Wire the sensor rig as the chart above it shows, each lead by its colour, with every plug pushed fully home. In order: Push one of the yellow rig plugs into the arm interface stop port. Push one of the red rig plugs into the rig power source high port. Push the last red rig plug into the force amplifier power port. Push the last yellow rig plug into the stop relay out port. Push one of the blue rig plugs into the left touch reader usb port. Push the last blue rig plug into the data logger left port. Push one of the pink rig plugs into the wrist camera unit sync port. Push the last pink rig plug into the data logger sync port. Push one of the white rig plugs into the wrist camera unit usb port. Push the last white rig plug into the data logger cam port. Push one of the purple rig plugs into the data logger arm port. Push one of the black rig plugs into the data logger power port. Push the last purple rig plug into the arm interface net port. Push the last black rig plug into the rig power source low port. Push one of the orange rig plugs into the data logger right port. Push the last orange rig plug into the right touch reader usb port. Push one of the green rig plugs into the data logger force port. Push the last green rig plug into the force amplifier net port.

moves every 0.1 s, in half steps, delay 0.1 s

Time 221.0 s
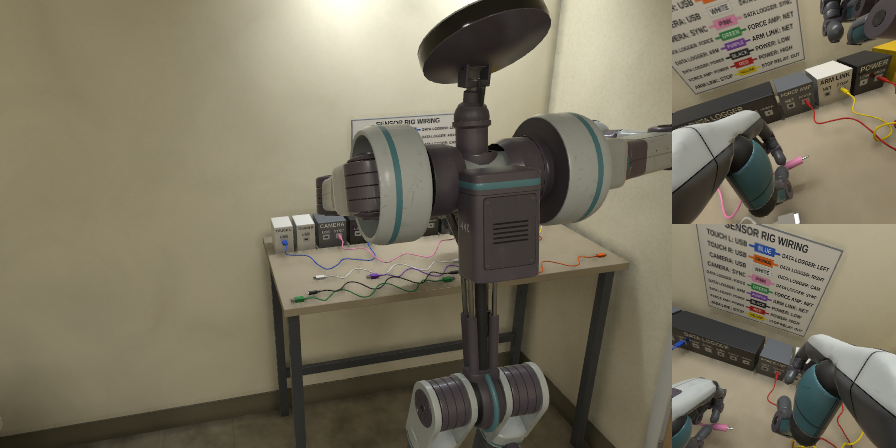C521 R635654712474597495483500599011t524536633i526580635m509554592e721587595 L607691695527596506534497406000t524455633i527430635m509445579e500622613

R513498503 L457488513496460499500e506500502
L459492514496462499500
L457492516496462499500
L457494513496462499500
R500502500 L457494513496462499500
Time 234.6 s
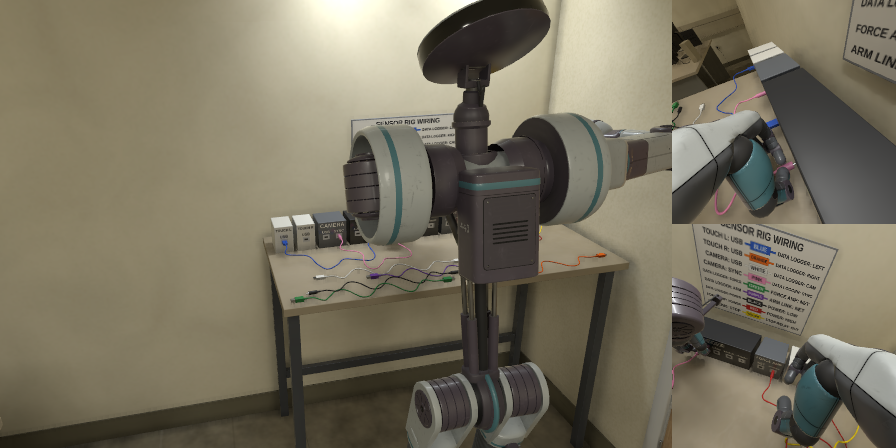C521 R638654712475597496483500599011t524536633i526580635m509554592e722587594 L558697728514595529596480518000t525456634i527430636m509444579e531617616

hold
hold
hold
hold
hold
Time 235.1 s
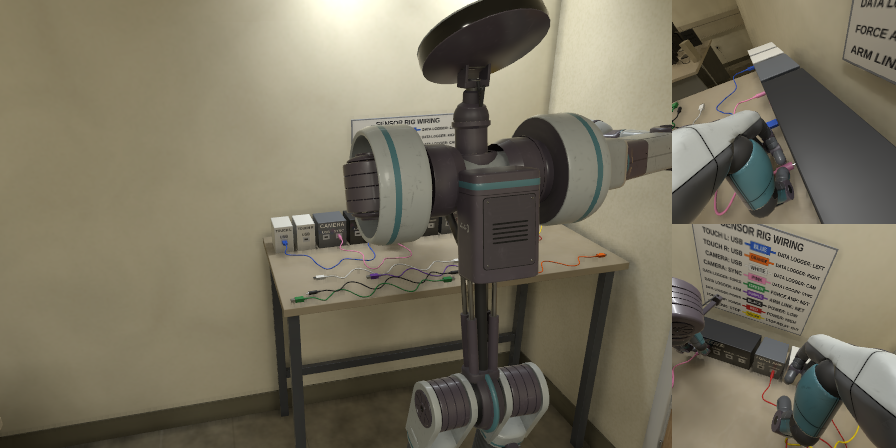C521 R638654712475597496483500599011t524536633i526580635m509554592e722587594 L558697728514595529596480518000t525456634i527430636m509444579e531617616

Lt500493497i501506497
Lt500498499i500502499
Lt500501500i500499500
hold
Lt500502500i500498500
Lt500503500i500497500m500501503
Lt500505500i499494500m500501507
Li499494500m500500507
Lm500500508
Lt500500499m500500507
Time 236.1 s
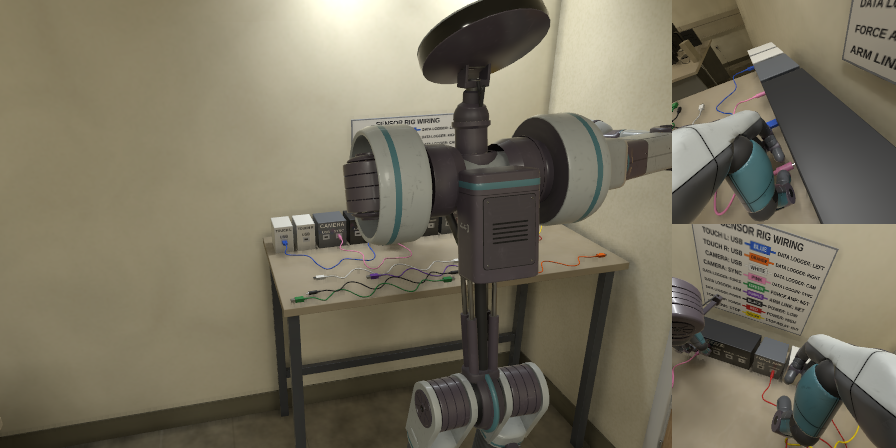C521 R638654712475597495483500599011t524536633i526580635m509554592e722587594 L558697729514595529596480518007t525461634i526423636m509445585e531617616

Lm500501506
hold
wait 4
L501500498
L505502488
L508504478
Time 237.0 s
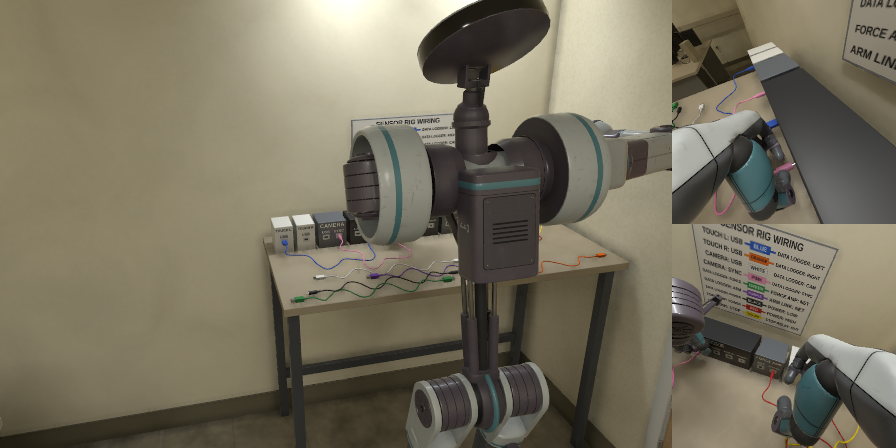C521 R638654712475597495483500599011t524536633i526580635m509554592e722587594 L558697728514595529596480518007t525461633i526422636m509446592e531617616

L508508475
L507508480
L503506487
L502504494
hold
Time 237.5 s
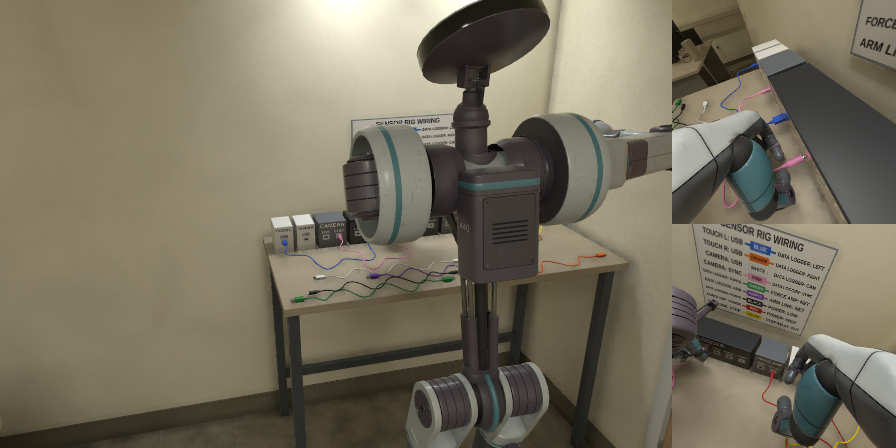C521 R638654712475597495483500599011t524536633i526580635m509554592e722587594 L560699723514595529596480518007t525461633i526422636m509446592e524620615

hold
hold
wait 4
Lt500497500i501504500
L500500500502500501500t500496500i501505500
Li501505500
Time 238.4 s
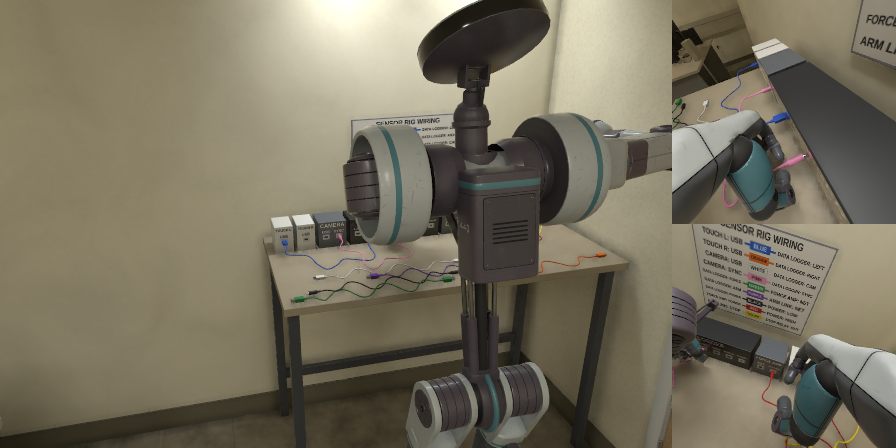C521 R638654712475597495483500599011t524536633i526580635m509554592e722587594 L560699723514595529596480518006t525461633i526422636m509446592e524620615

Lt499497500i500505500
Lt499497500i500505500
Li501505500
Lt500497500i501505500
Lt500496500i500501499
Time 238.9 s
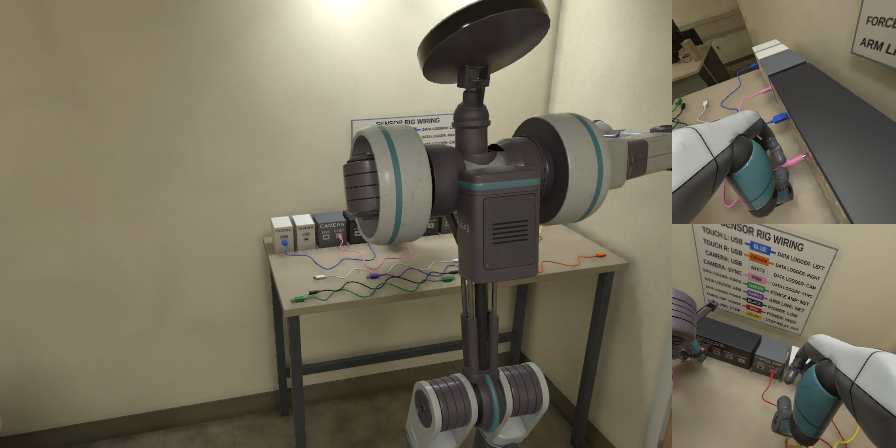C521 R638654712475597495483500599011t524536633i526580635m509554592e722587594 L560699723514595529596480518000t524455633i527430636m509446592e524620615

L500500503
Lt500499499i500503498
L500500503t501498498i501506498m500500498
L499500504m500500497
L498498509m500500496
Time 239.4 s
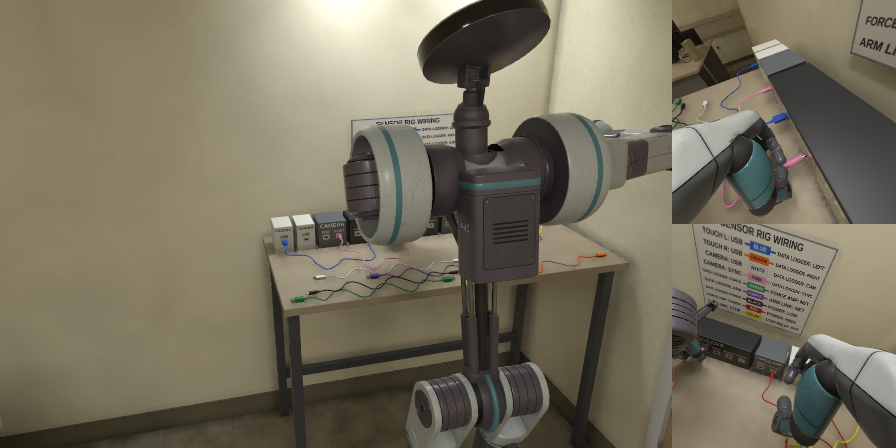C521 R638654712475597496483500599011t524536633i526580635m509554592e722587594 L560699724514595529596480518000t523454633i527432635m509446592e524620615

L497496513m500500497
L495496515m500500497
L496496517
L497500516t501497499
L497498516i501506497m500500498
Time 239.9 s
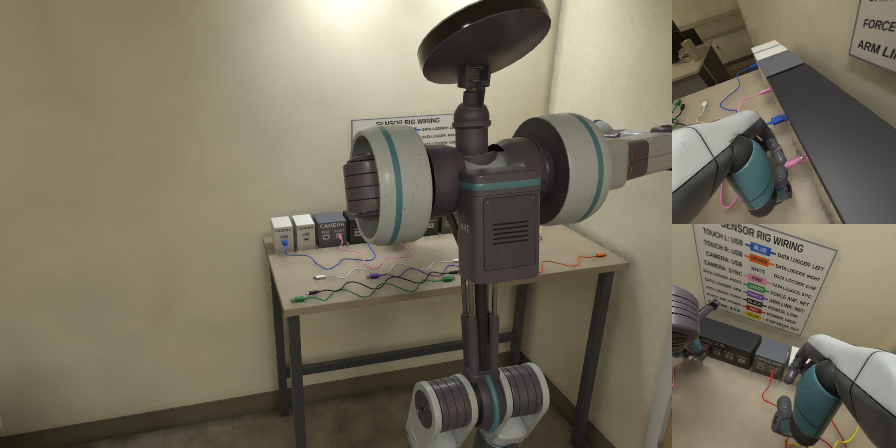C521 R638653712475597496483500599011t524536633i526580635m509554592e722587594 L560698725514595529596480518000t523454632i527432636m509446587e527620615

Lt501496499m500500498
Li502507496m500500497
Lt502495498i502508496
Li502509495m500500498
Lt502495498
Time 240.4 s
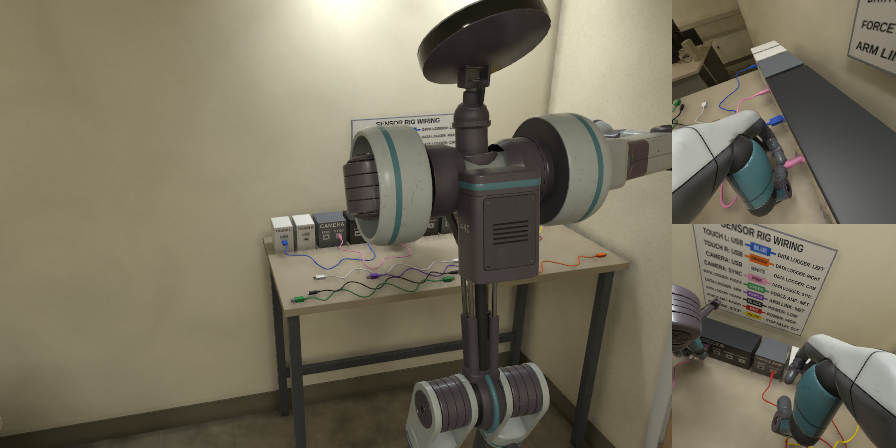C521 R638653712475597496483500599011t524536633i526580635m509554592e722587594 L560698726514595530596480519000t523453632i528431637m509446584e528619616

L499500507t502499499i501504497m500500501
L500500503t501506501i499495498m500500506
L500500500t501511502i499489498m500501509
L501500498t500512502i498488499m500500508
Lt500507500m500500503
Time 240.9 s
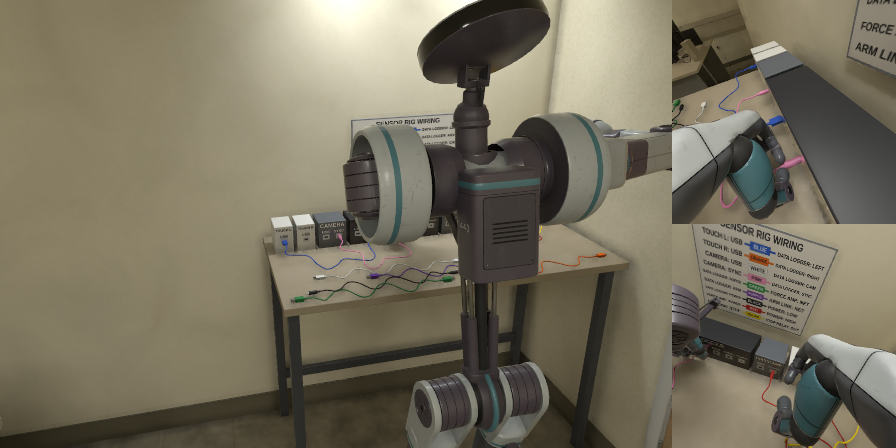C521 R638654713475597496483500599011t524536633i526580635m509554592e722587594 L560698726514594530596480518004t524460634i527425635m509446590e527619616

L501500496i499497500m500499502
hold
L498498499i500501500
L499494502
L500488500
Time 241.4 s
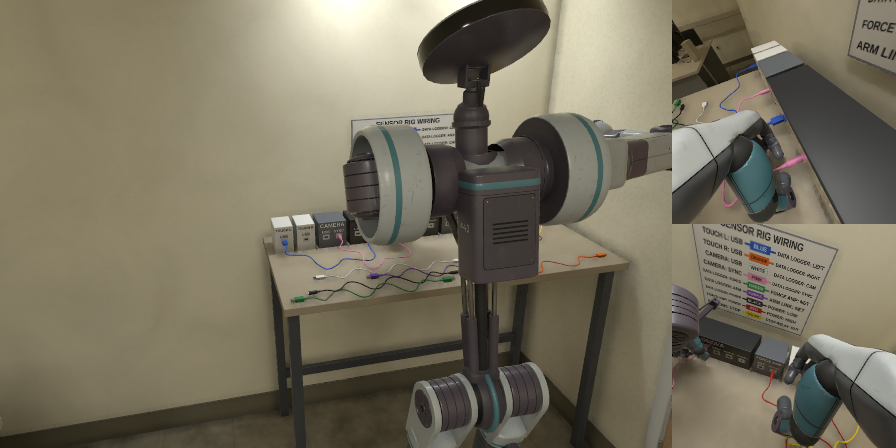C521 R638654712475597495483500599011t524536633i526580635m509554592e722587594 L560698725514595529596480518011t524464633i526419635m509445593e526620615

L503474497e485484505
L505462491500502500500e472482508
L513462482499514502500
L519476466497526503500
L526488454499534504500
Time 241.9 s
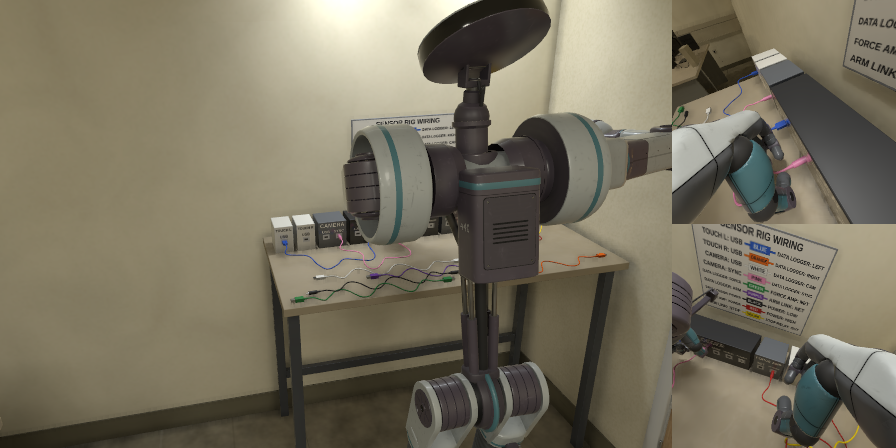C521 R638654712475597495483500599011t524536633i526580635m509554592e722587594 L562691722514595528598481512011t524464633i526420635m509445593e520617616

L530490450499538504500
L535494451499540504500e439500495
L532494456499540504500e447494497
L531492464500540503500e454492495
L529492469500540503500e460492494
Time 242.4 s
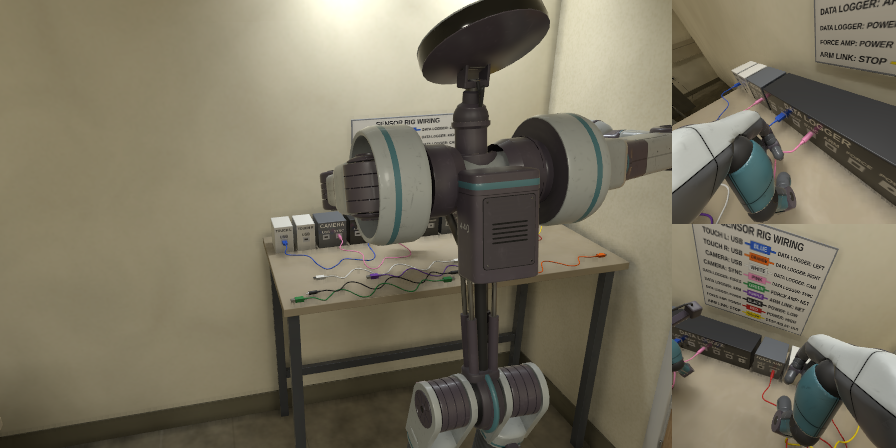C521 R638654712475597495483500599011t524536633i526580635m509554592e722587594 L570689710519596523597486479011t524464633i526420635m509445593e504618615

L528490471502540504500e464490496
L526494470500540506500e466490497
L530494468500540503500e466490497
L530496468500540503500e467492495
L530502465503540503500e468494494
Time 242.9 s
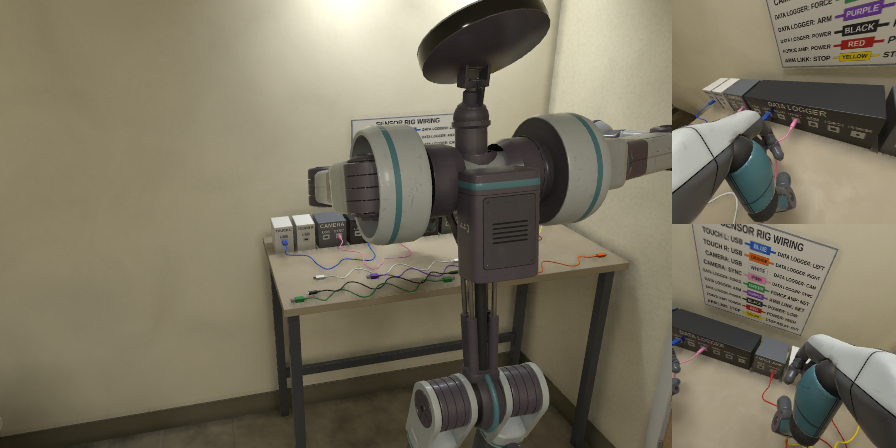C521 R638654712475597495483500599011t524536633i526580635m509554592e722587594 L577687701522596517584491446011t524464633i526420635m509445593e494615614

L530506462503540503500e470494492
L530508459503538503500e470496492
L532508459503540503500e473498495
L531510461503540503500e474498493
L531514461503540503500e477498493
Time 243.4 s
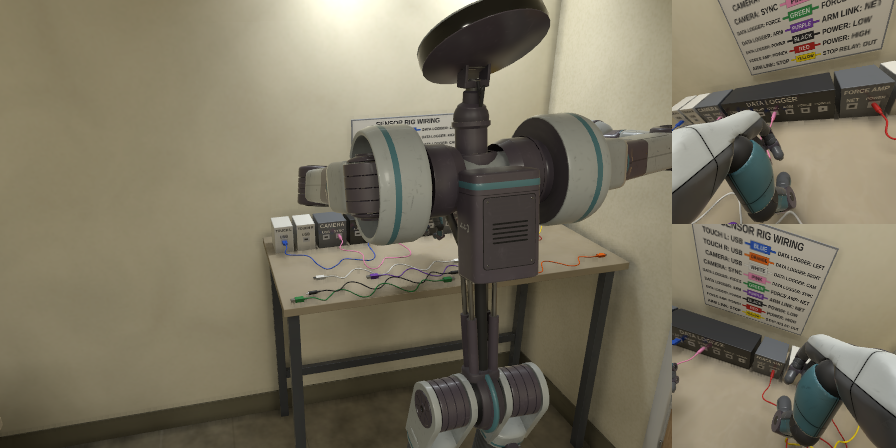C521 R638654712475597495483500599011t524536633i526580635m509554592e722587594 L585689691523596512560495420011t524464633i526420635m509445593e487614613

L531520461503538500500e480500493
L530532459503538500500
L527532465503534500500
L523532470503530500500
L520526477503524500500
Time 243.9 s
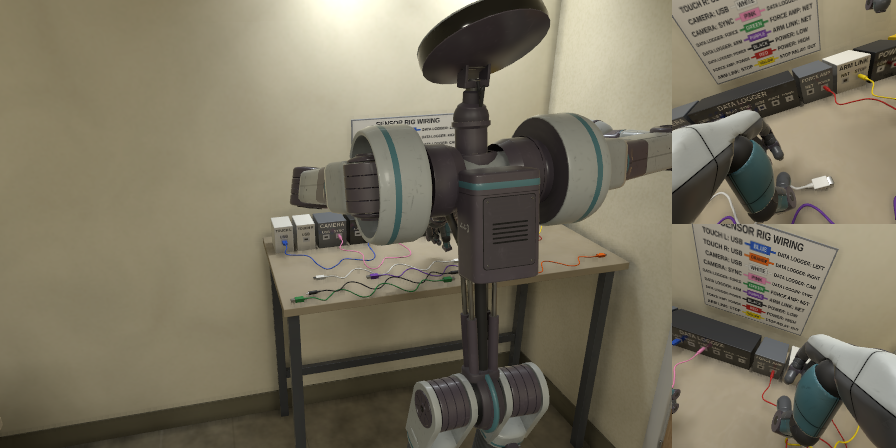C521 R638654712475597496483500599011t524536633i526580635m509554592e722587594 L593695681525597507531499405011t524464633i526420635m509445593e483615611

L513520482501518498500
L508510491500510500500
hold
hold
hold
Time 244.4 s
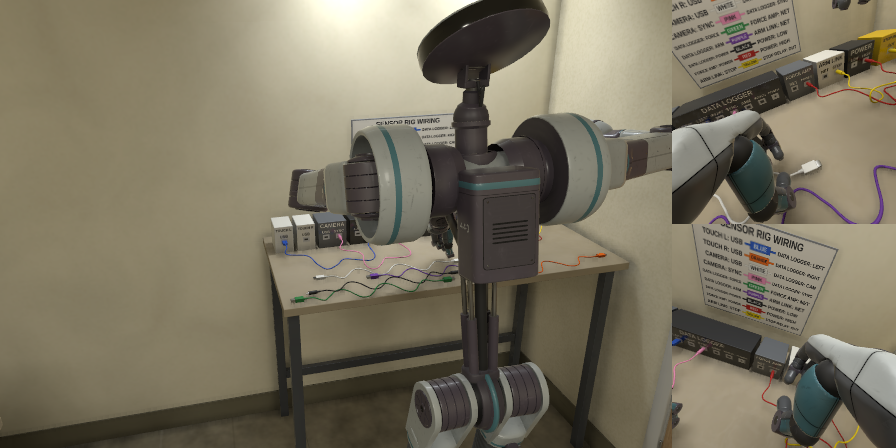C521 R638654712475597496483500599011t524536633i526580635m509554592e722587594 L596698678525597505520500402011t524464633i526420635m509445593e482617610

hold
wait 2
L503502500500494500500e509500502
L506506500500488500500e516506503
L510510501500482500500
L514512502500476500500
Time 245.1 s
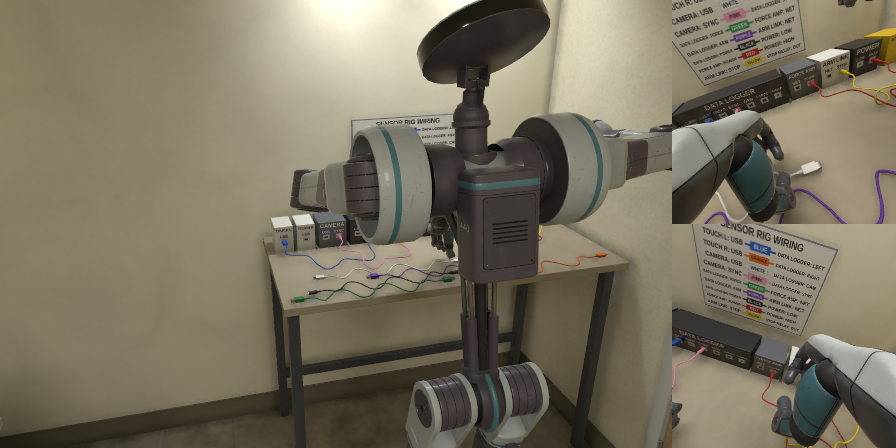C521 R638654712475597496483500599011t524536633i526580635m509554592e722587594 L596699678525597507525500403011t524464633i526420635m509445593e483617610

L517514502500472500500
L517514502502470501500e549522505
L517514502502470501500e550520506
L516512503502472501500e547518504
L513520500500480500500e537520500
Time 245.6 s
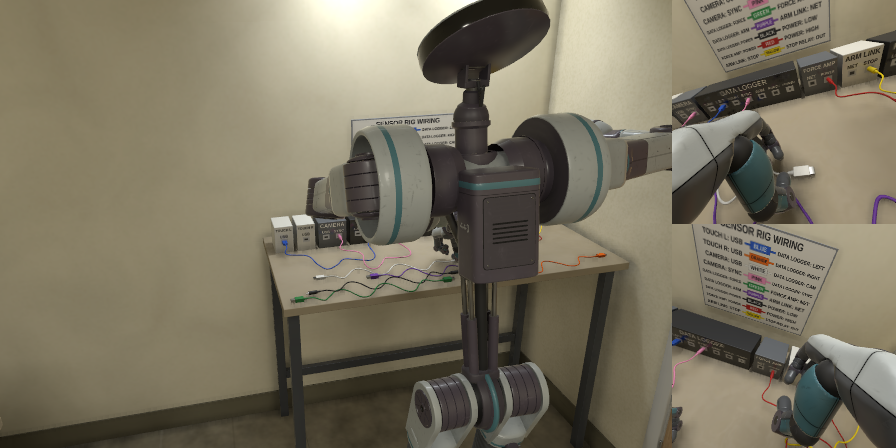C521 R638654712475597495483500599011t524536633i526580635m509554592e722587594 L600702679523596513549500413011t524464633i526420635m509445593e493623611

L508524499500486500500
L502526501
L502522501
L500514500502500501500
hold
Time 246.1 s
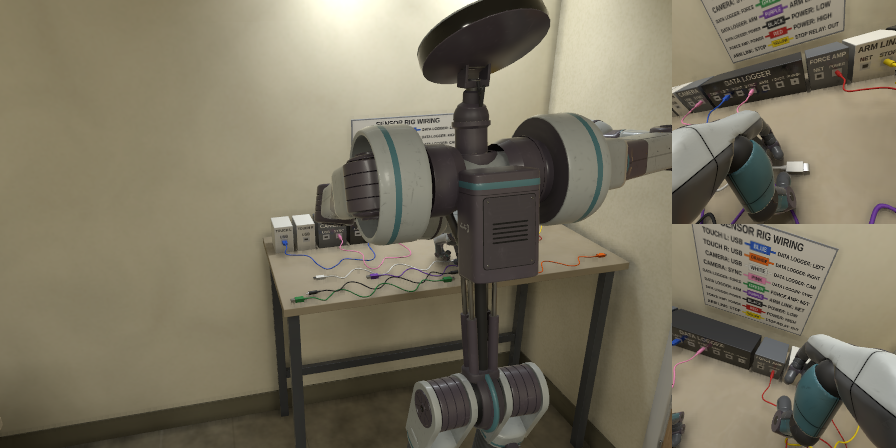C521 R638654713475597496483500599011t524536633i526580635m509554592e722587594 L602708679522597514556500417011t524464633i526420635m509445593e499628611

hold
Lt500500501
Lt500499501i500501501
Lt500496501i501505501
L502500501i501505500
Li501505500
Lt499498500i500505500
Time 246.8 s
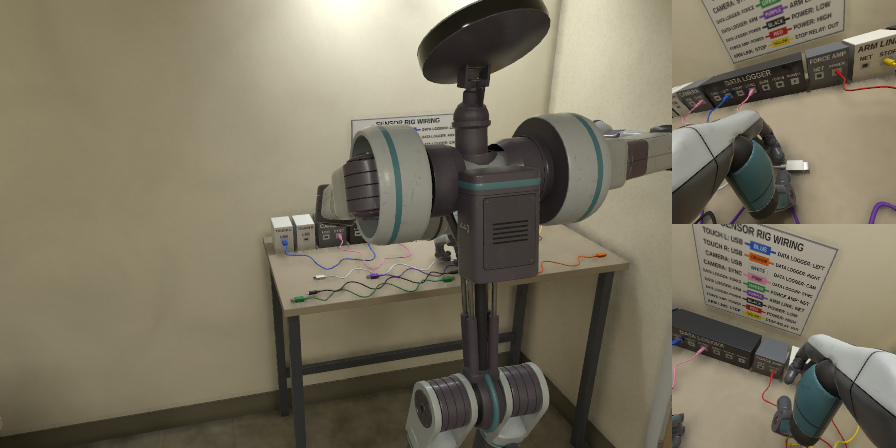C521 R638654712475597495483500599011t524536633i526580635m509554592e722587594 L602708679521597515556500417006t525461633i527424636m509445593e500628610

Lt499498500i500505500
Lt500497500i501505500
Lt500497500i501505500
Lt500496500i501505500
Lt500500499i500501499
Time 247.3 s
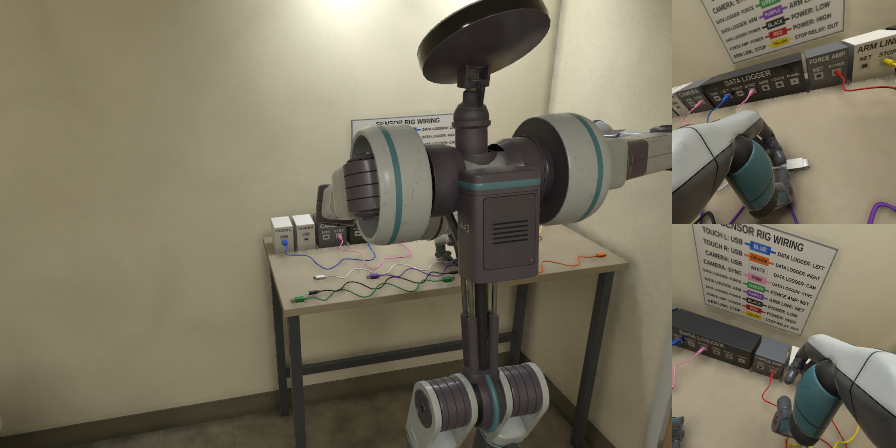C521 R638654712475597495483500599011t524536633i526580635m509554592e722587594 L602708679521597515556500417000t524458633i528430636m509445593e500628611

L499502502t501495498i501505497m500500497
Lt501492497i501508496m500501496
Lt501494498i501506497
Lt500493497i501506497m500500496
L500496500t500494497i501505497m500500496
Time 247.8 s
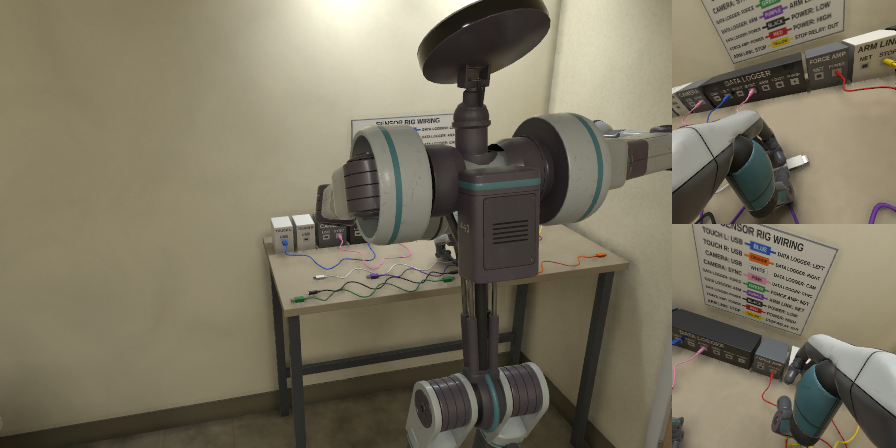C521 R638654712475597496483500599011t524536633i526580635m509554592e722587594 L602708679521597515556500417000t525455633i528434634m509446590e500628611

L497478500t500496499i501504499m500500496
L490456502500498500500t500498499i500502499m500500496e486474507
L478438505500492500500m500500496e479464509
L464426506500488500500t500497499m500500496e471462509
L449424507498484499500i500503499e461464506
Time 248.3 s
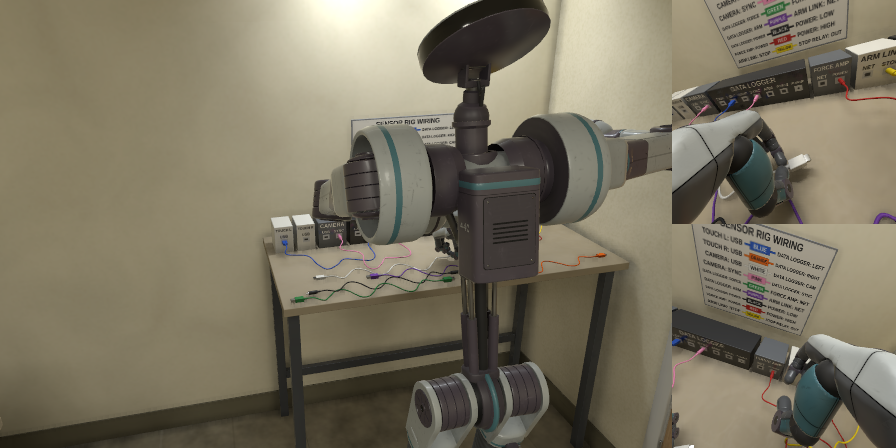C521 R638653713475597496483500599011t524536633i526580635m509554592e722587594 L599700680521596516558501418000t524454633i528435635m509446583e497624612

L436426510500480500500t501496498i501504498m500499497e456466502
L419440515499472502500t501495498e456474496
L406462514499468502500i501505497e454486492
L396482516499466502500t500494497i501506497m500499499e452494488
L395488518500466500500e452496485
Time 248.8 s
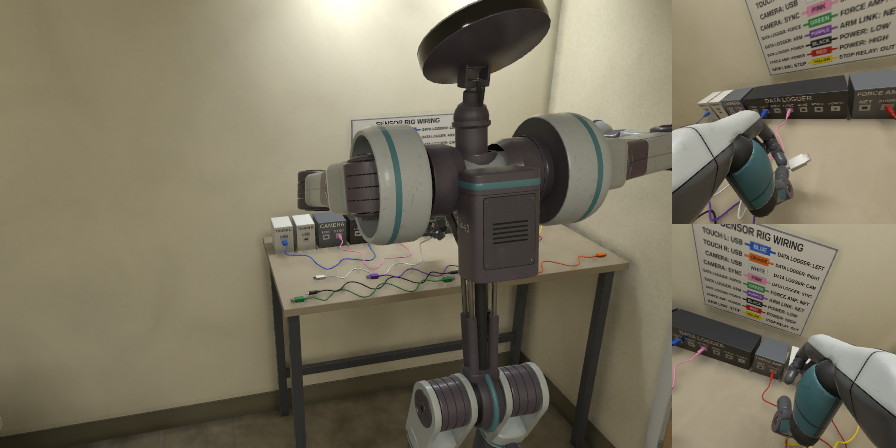C521 R638654712475597495483500599011t524536633i526580635m509554592e722587594 L581684682518596520573500432000t525454633i528435635m509445579e485617611

L393492516499464502500t500493497i501507497e456498483
L393496516499464502500e458500482
L395496518499466502500t501493497e459500483
L395498518500466500500e462500483
L395502515499466502500t501494497i501506496e465502483
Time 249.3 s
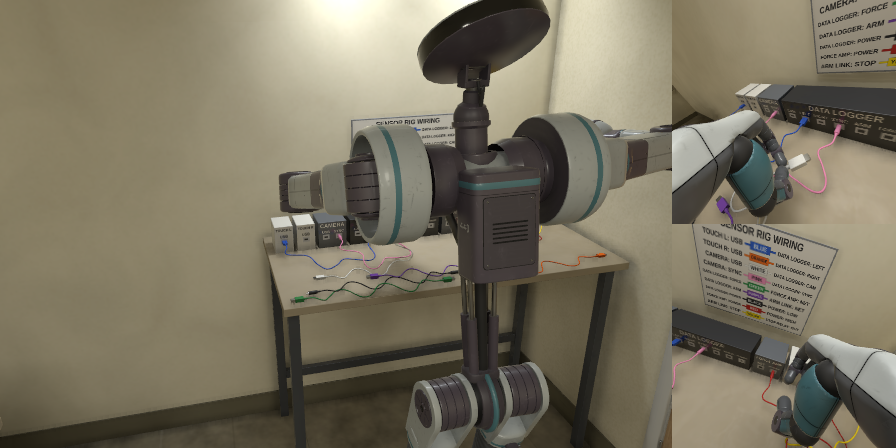C521 R638654712475597496483500599011t524536633i526580635m509554592e722587594 L554682687512596524590500457000t524454633i528435636m509444579e473617607

L396504516500466503500t501496499i501503498e467502483
L396506516502466501500e469504484
L395508518500464500500m500500501e472504484
L395508518499464502500t500496498e476504485
L396508516499466502500i500504498e478504486
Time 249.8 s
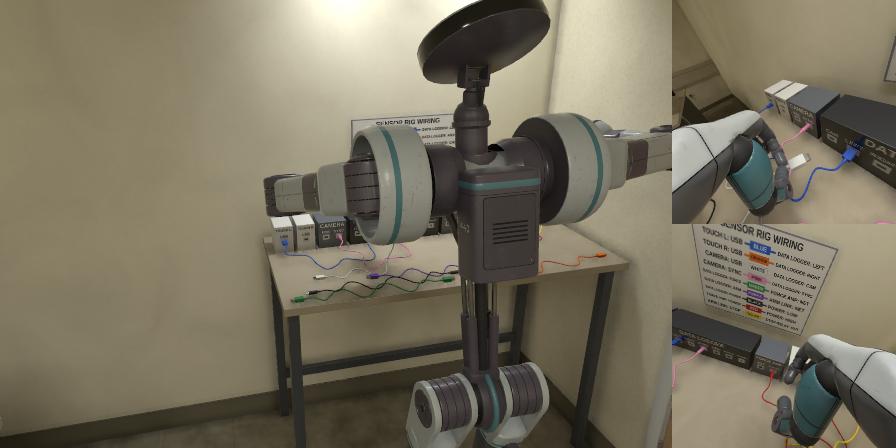C521 R638654712475597495483500599011t524536633i526580635m509554592e722587594 L527683691504596526599499487000t524454634i528435636m509444579e464618602

L400516515500468500500m500501501e482506487
L409526514502470501500e486510488
L422528514502474501500e494510492
L438532510499480502500t501495498i501505497
L454528508499484502500t501494497i501506497m500499499
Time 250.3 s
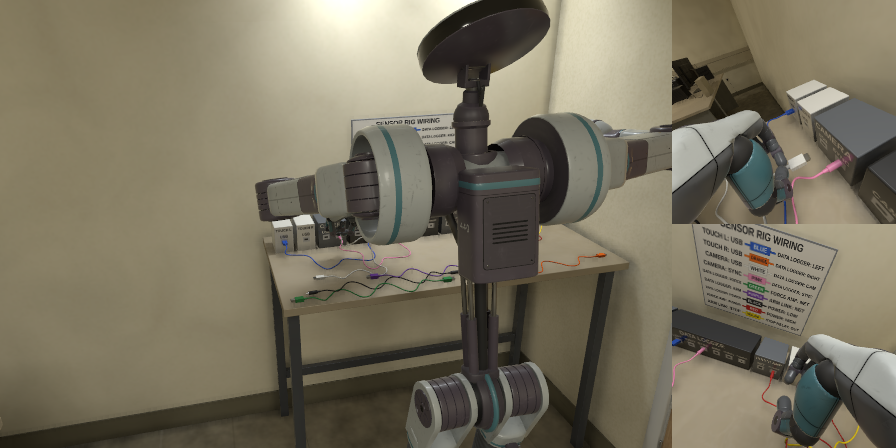C521 R638654712475597496483500599011t524536633i526580635m509554592e722587594 L502688695497597526599500515000t524454633i528435636m509445580e460619599

L469522505502490501500i501507496
L485514503502494501500t501496498i501505498m500499498
Li501504498m500500499
Lm500500501
hold
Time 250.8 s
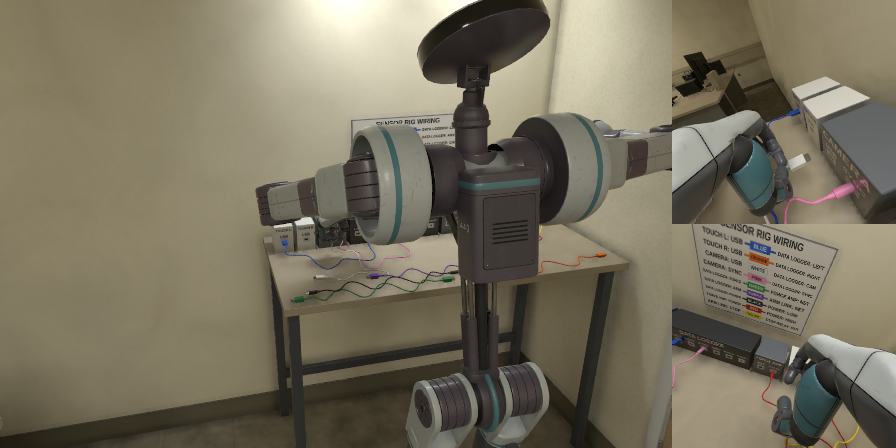C521 R638654712475597496483500599011t524536633i526580635m509554592e722587594 L494693697494597525597500523000t524454634i528435636m509444579e460622598

Lt500496498
hold
hold
hold
hold
L498508511494500498500
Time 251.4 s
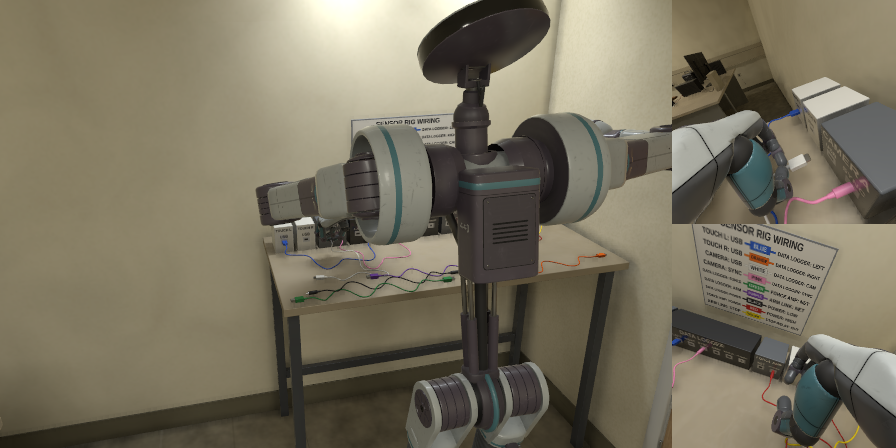C521 R638654712475597495483500599011t524536633i526580635m509554592e722587594 L494693697494597525597500523000t524454634i528435636m509444580e460622598

L496518523490500494500
L494522532485498493500
L494522532485498493500t501495498
L495514527491500495500i501505497m500500499
L493506520497500497500t501494497i501506496
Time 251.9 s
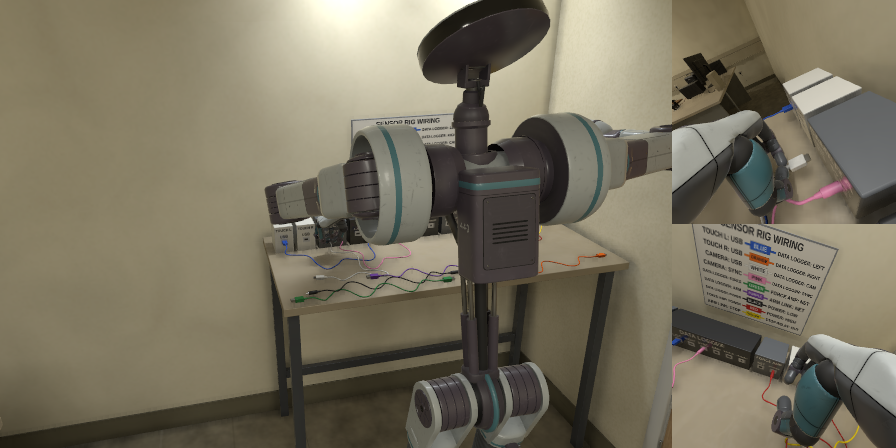C521 R638654713475597495483500599011t524536633i526580635m509554592e722587594 L494697702498599516597498524000t524454634i528435636m509444580e467622602

L495500512t501493497i501507496
Lt501495498i501504497m500500499
Lt501496498i501504498
Lm500500501
hold
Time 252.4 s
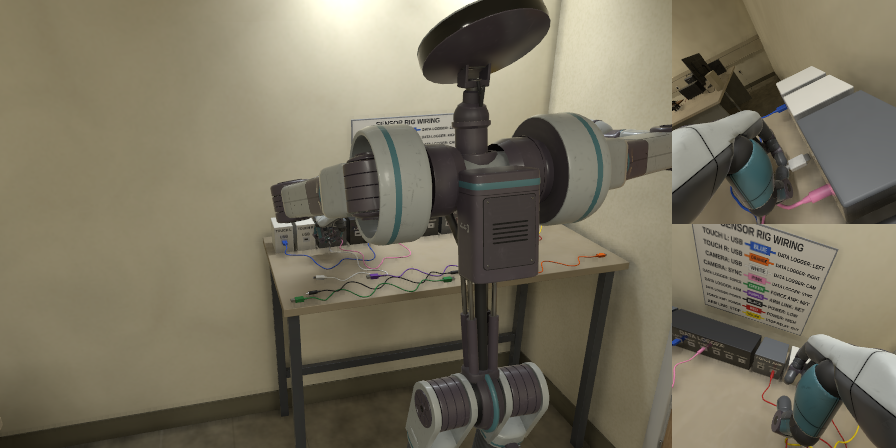C521 R638654712475597496483500599011t524536633i526580635m509554592e722587594 L493698705499599514597497524000t524454634i528435636m509444579e470622603

Lm500501502
hold
L499502502
L499502504
L499502507
L499500507
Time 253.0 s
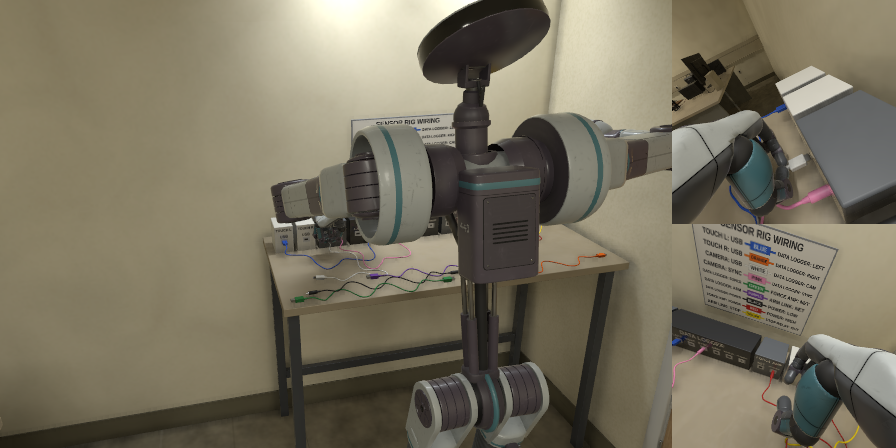C521 R638654712475597496483500599011t524536633i526580635m509554592e722587594 L493698705499599515597497524000t524454634i528435636m509445581e471622603

L498498506
L498498506
hold
Lt501495498i501505497m500500499
Lt501495497m500499499
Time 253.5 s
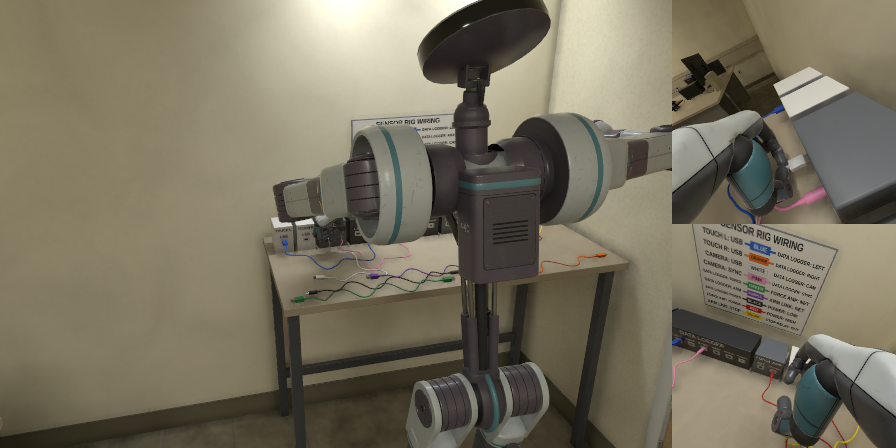C521 R638654712475597496483500599011t524536633i526580635m509554592e722587594 L492698707499599515597497524000t524454634i528435636m509445581e472622604

Lt501494497i501506496
Lt501493496i501507495m500499499
Lt501492496i501508495
Lm500500499
Lt502492496
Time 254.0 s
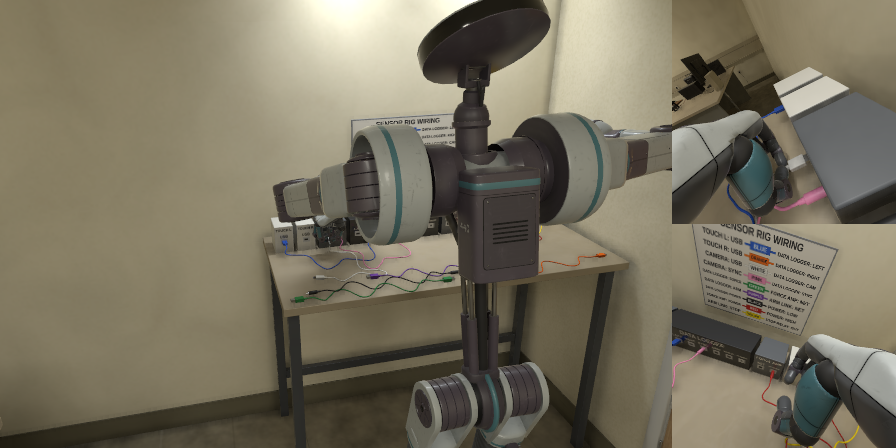C521 R638654712475597496483500599011t524536633i526580635m509554592e722587594 L492698707499599515597497524000t524454633i528435636m509444579e472622604

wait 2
L499500502
L499498502e500490506
L498498506e503490505
L498498509
L498500511
L497500513
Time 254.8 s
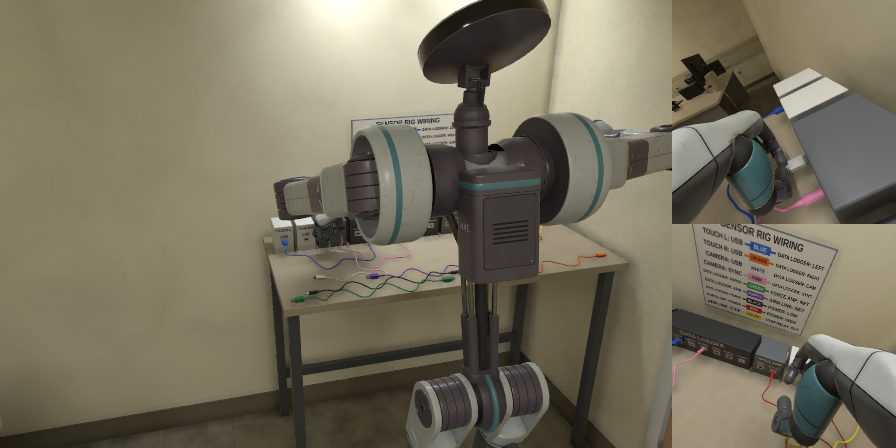C521 R638654712475597496483500599011t524536633i526580635m509554592e722587594 L492697707499599515597497524000t523454633i528435636m509444579e472620605

L497500513
L498502514
L498502514
hold
hold
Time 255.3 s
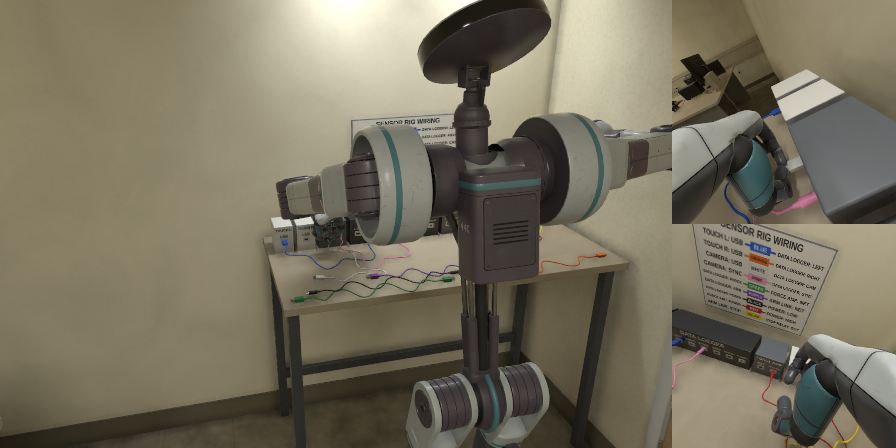C521 R638653712475597496483500599011t524536633i526580635m509554592e722587594 L492697709499599515597497524000t524454633i528434636m509444579e474620605

hold
R474510493 L499502504t501494497i501507496
R446518483 L500502500t500498499i500502499
R420528471e486504519 L501502498t500501500i500499500
R408528466500498500500e482504524 L501502496
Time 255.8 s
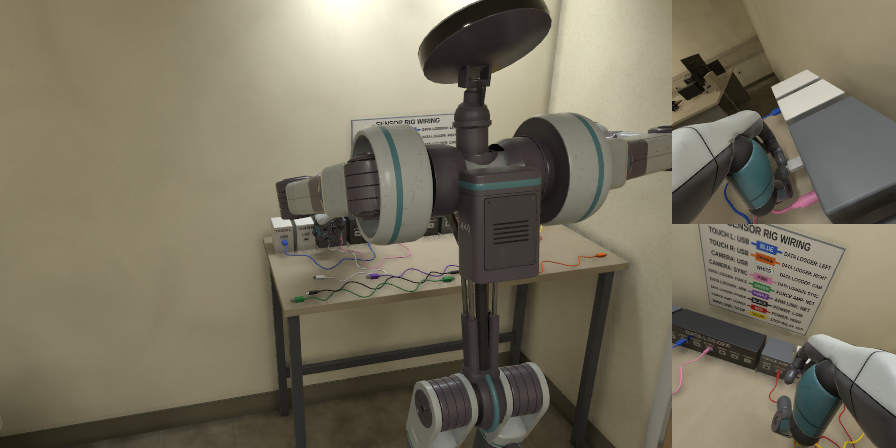C521 R631656710475597496484500599011t524536633i526580635m509554592e721588595 L492697709499599515597497524000t524454633i528434636m509444579e473620605

R399530461e477510530 Lt500502500i500498500
R396532458e473516535
R395534457500498500500e470518538 L501502498t500504500i499494500m500501506
R396532458e466520539 Lt500507500i499491499m500502509
R398532459499498502500e460522540 L499494502t500505500m500502509
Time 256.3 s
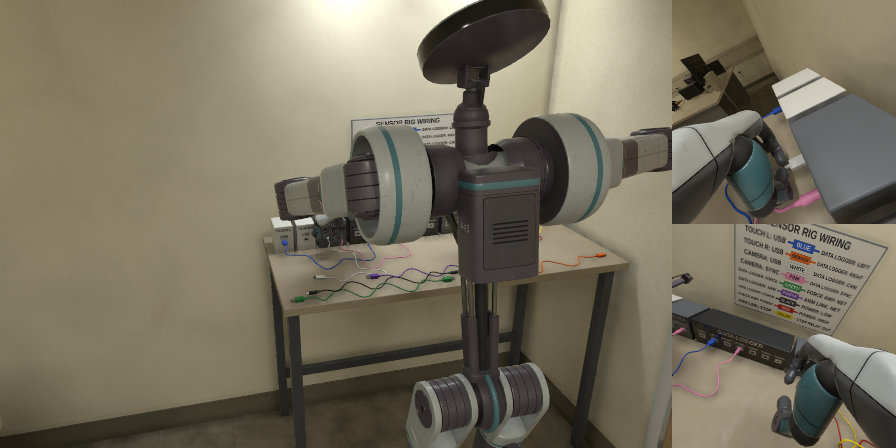C521 R606664699475597496482500598011t524536633i526580635m509554592e715591603 L492698708499599515597497524000t524457633i527430636m509445582e472621605

R395532460499498502500e455524543 L500486500t501502500m500500507
R396532458500498500500e451526545 L500474497t501499500i500499500m500500505
R397536457e447530547 L496466489m499499504
R396530458500498500500e444532547 L487456473500504500500t500499500
R395526460e438532547 L475450452502506501500
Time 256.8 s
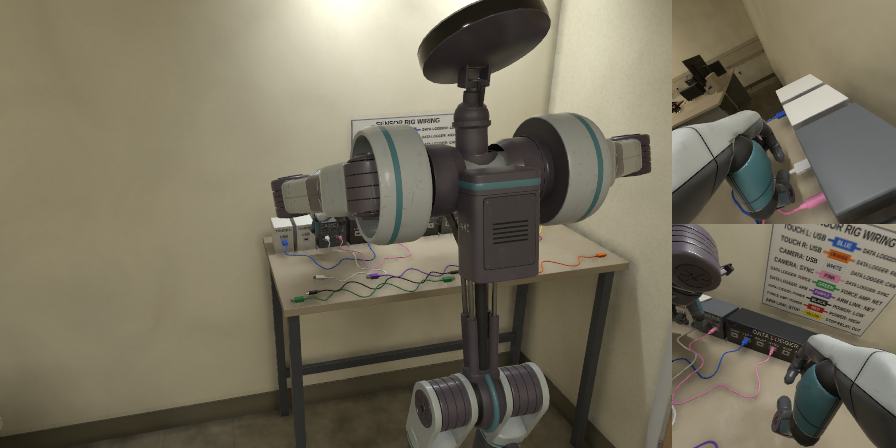C521 R579672689474597495481500598011t524536633i526580635m509554592e703597614 L492692707499599515597497524004t524460633i527424635m509446592e470619605

R393526456500498500500e432532545 L462452433502510501500m500500501
R392518457500498500500e428530544 L451446429504512501500
R392512457500498500500e422526544 L436440437504514501500
R393516456e420530544 L428444446502514501500
R393512458500498500500e417528542 L426440454503516503500
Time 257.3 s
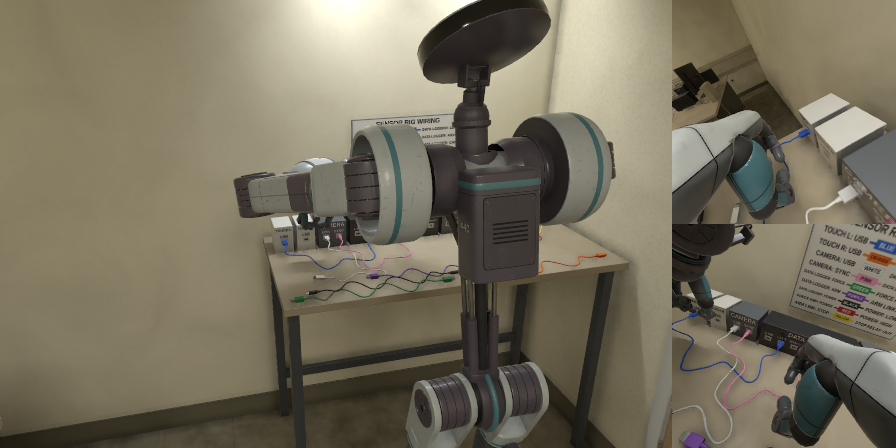C521 R552678677474596494480500598011t524536633i526580635m509554592e685605626 L480678691499598519599498514004t524459633i527424636m508446593e447613592

R393510458e412526538 L427438453504516501500
R392510457501498498500e408526534 L429440444504514501500
R392510454501498498500e404528531 L434440438504514501500
R393510456500498500500e403526527 L439444439504514501500
R396516458500498500500e401528523 L443452443503512500500
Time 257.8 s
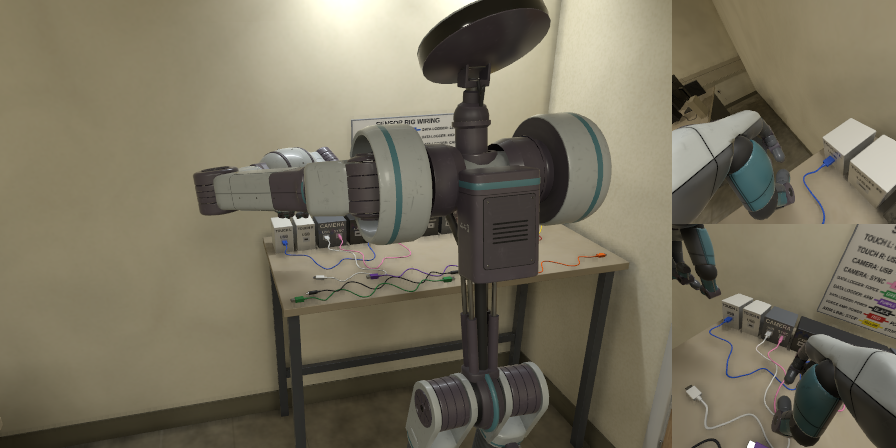C521 R524680666475597494478500598011t524536633i526580635m509554592e662612636 L462662677500597524600500500004t524459633i527424636m508446593e426604573

R401530462e403534514 L453458454503510500500
R409548464e410540507 L465466464503508500500
R428560470e428542498 L479480479
R447564478502498501500e444542494
R464556487e462536491
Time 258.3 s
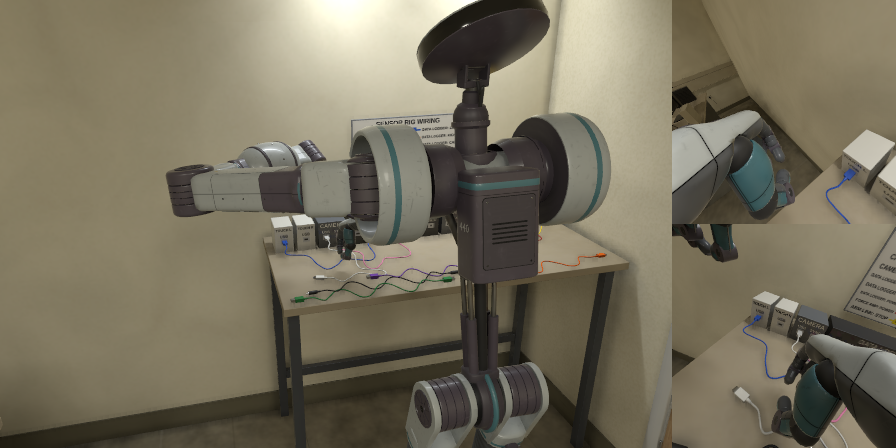C521 R501691657475597494477501597011t524536633i526580635m509554592e638621639 L452654668501597526600500494004t524459633i527424636m508446593e415598558

R475544489
R487520494
R495508496
hold
hold
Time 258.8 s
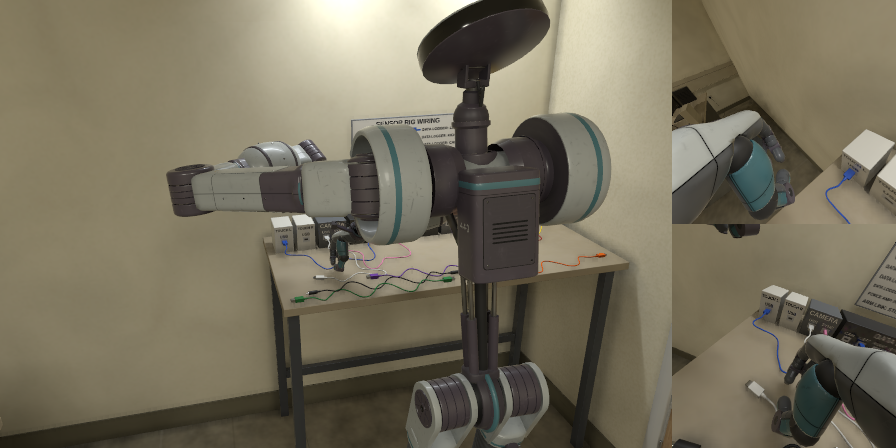C521 R497698655475597494477500597011t524536633i526580635m509554592e632627637 L453654668501597526600500494004t524459633i527424636m508446593e415598558

hold
hold
hold
R500500500 L500500500
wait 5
R494504498500506500500
R488508495500512500500
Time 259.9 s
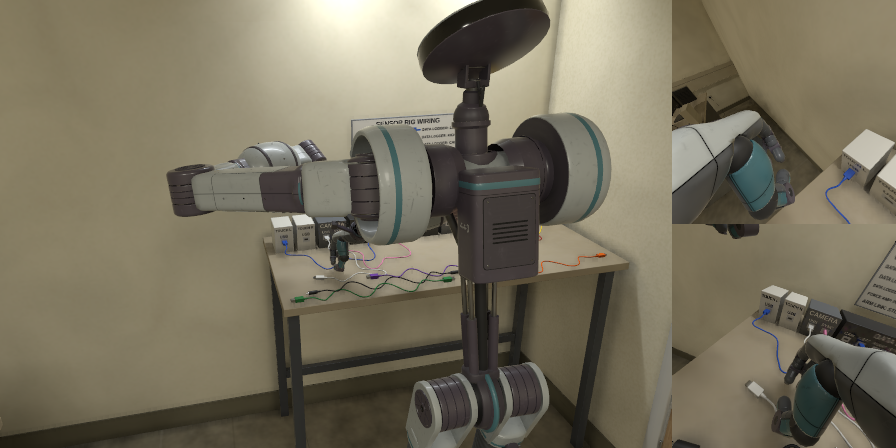C521 R497698655474596494477500597011t524536633i526580635m509554592e632627637 L453654668501597526600500494004t524459633i527424636m508446593e415598558

R484514491498518499500
R479516490500522497500
R476518488501524498500e453522491
R477518490501524498500
R481522491500520500500
